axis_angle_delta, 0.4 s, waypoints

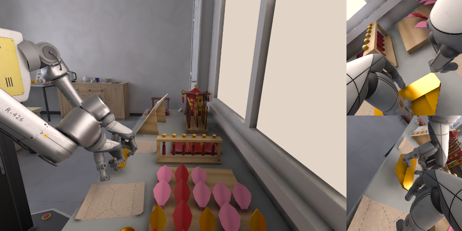R 585 77 54, 18 1 -98, -23 97 -3, 26, tips 15 21 122, 17 80 124, 7 47 80, -11 44 72. L 537 203 51, -3 -2 -100, -88 -47 3, 12, tips 16 -30 122, 18 -70 123, 7 -47 72, -11 -45 64. Base. Camera 975 -334 412, -37 89 -27, 92 38 2

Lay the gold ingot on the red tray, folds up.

right position: 0.0 0.0 0.0; gripper: 2.7; thumb: 0.0 0.0 0.0; index: 0.0 0.0 0.0; middle: 0.0 0.0 -0.1; ring: 0.0 0.1 -0.1
left position: 0.0 -0.1 2.4; rotation: 0.47 0.84 -0.26 0.3; gripper: 0.8; thumb: 0.0 -0.2 -0.1; index: 0.0 0.2 -0.1; middle: 0.0 0.0 0.0; ring: 0.0 0.0 0.0
base: 0.0 0.0 0.0
